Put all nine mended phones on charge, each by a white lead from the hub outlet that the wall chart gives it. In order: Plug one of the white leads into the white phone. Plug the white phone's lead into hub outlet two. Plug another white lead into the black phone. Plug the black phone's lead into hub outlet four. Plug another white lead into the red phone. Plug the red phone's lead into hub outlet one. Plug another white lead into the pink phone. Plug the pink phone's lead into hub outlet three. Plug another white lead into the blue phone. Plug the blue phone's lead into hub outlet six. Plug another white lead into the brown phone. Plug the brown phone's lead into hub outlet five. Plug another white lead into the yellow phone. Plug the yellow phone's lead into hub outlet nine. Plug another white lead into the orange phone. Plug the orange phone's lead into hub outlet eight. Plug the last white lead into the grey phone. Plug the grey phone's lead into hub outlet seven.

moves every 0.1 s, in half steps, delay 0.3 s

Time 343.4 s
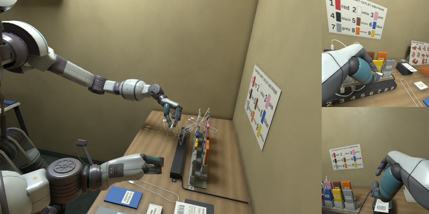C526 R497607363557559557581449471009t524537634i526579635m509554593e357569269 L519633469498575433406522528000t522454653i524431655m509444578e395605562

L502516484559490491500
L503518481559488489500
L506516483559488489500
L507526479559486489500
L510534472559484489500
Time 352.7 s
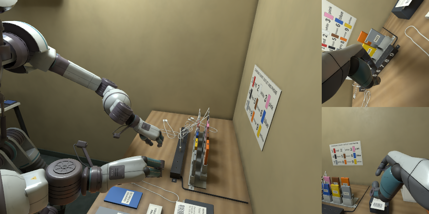C526 R497608362556561556582450472009t524537634i526579635m509554593e358566268 L493650443521591536407508536010t521463653i523420655m509446592e412608540

L427510428472548514500e469514523
L417506427469548513500e465516525
L403500429465548511500e460518528
L392500435461548512500e452520531
L382494440457546510500e444522534
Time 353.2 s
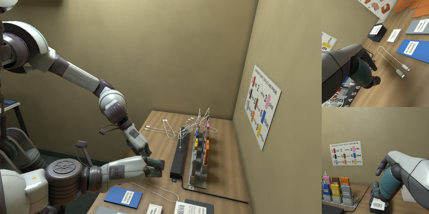C526 R497608362556561556582450472009t524537634i526579635m509554593e358566268 L476655423518598509428507570010t521463653i523420655m509446592e405612544

L381482447453540509500e440522535
L384468454448534506500e436520536
L394454463446526504500e437518537
L407444473446516502500e436514536
L425436485445508500500e436512536
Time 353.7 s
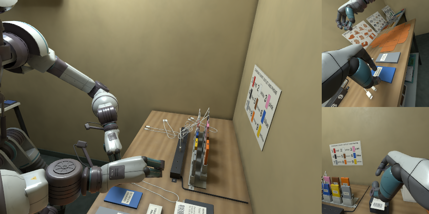C526 R497608362556561556582450472009t524537634i526579635m509554593e358566268 L445651405507594467460533586010t521463653i523420655m509446592e390618552

L443430496445498500500e438506533
L458434506450490501500e440504533
R500500500 L474438518456480500500e444500532
L488446528460472502500e448498532
L499454535466468505500e452496529
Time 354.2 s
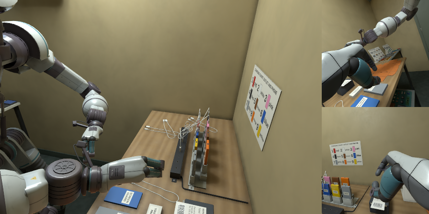C526 R497608362556561556582450472009t524537634i526579635m509554593e358566268 L424633398504568426467570563010t521463653i523420655m509446592e372622561

L508468541475464506500e453492527
L515480546481462507500e453492523
L518494552487462510500e450496519
L518506556494462511500e454496519
L514516555498464512500
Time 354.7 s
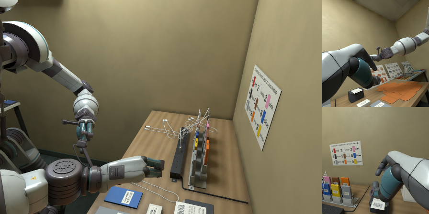C526 R497608362556561556582450472009t524537634i526579635m509554593e358566268 L424620407525544414452583528010t521463653i523420655m509446592e358621568

L512524553502466514500
L509528549506470513500
L505528546508474513500
L502528540508478511500
L499526533508482511500e475498506
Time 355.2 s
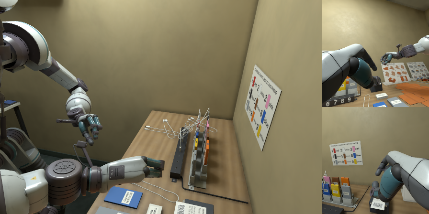C526 R497608362556561556582450472009t524537634i526579635m509554593e358566268 L429623422547545424437577508010t521463653i523420655m509446592e348619573

L498520527507486509500
L497516521505490505500
L498510512503494504500
L501504504
hold
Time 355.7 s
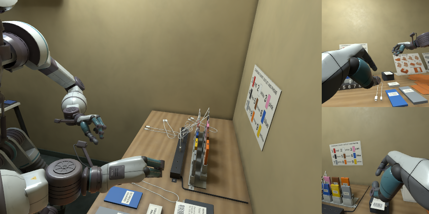C526 R497608362556561556582450472009t524537634i526579635m509554593e358566268 L429630432553555436429571501010t521463653i523420655m509446592e342617576

hold
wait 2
L502500500
L504500501
hold
hold
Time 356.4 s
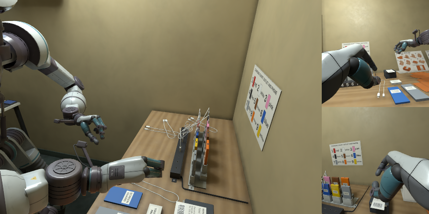C526 R497608362556561556582450472009t524537634i526579635m509554593e358566268 L429631433554556437428570500010t521463653i523420655m509446592e342617576

R508512499500504502500 L500514500
R522528497501510504500 L500532500
R540550494501520506500 L500550500
R554568498501526510500 L500556500
R565578515502526514500e554600553 L500552500
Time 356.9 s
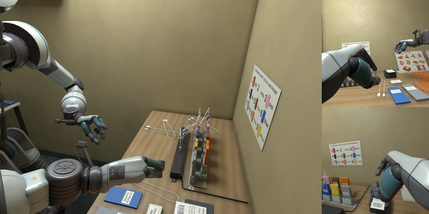C526 R498610362557562555582451471009t524537634i526579635m509554593e359570269 L430633434554556437428570501010t521463653i523420655m509446592e341618575

R570576534500526516500e570598563 L500538500
R568566565499522520500e588594576 L500522502
R564554594496516525500e600584587 L500508502
R555536617494508525500e607568594
R545522631494502525500e607552596
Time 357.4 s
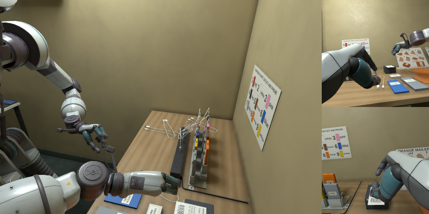C526 R514629365560568543579461452009t524537634i526579635m509554593e375596284 L429646433554556437428570500010t521463653i523420655m509446592e338621573

R536510636491498523500e603540598
R528498639491494522500e601526598
R520496641489490522500e595516599
R515498641489486520500e590510602
R509494642486484518500e584504603
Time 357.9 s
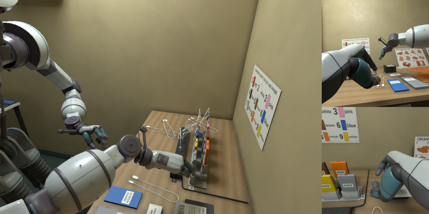C526 R527636399545582537584477451009t524537634i526579635m509554593e403609311 L430646434554556437428570500010t521463653i523420655m509446592e338621573

R502496641486482516500e578498604
R496496642484480516500e572492605
R492496643484480516500e568486609
R486496641482478515500e563480612
R478498641480476513500e555476613
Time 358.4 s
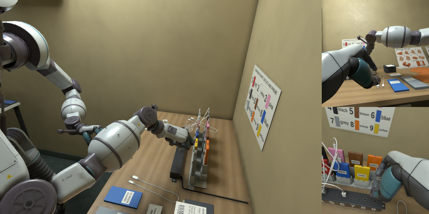C526 R528637437524592531593487466009t524537634i526579635m509554593e425610339 L430646434554556437428570500010t521463653i523420655m509446592e338621573

R472496641477474511500e551472616
R466498638475472510500e546470619
R464498627475474508500e535470612 L500500500
R467494610479478507500e525468601
R475496580485482506500e515474577
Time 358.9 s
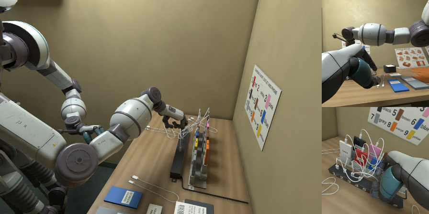C526 R522636476507599515599495489009t524537634i526579635m509554593e440603371 L429646434554556437428570500010t521463653i523420655m509446592e338621573

R483500551490488503500e507484547
R493500523
hold
hold
hold
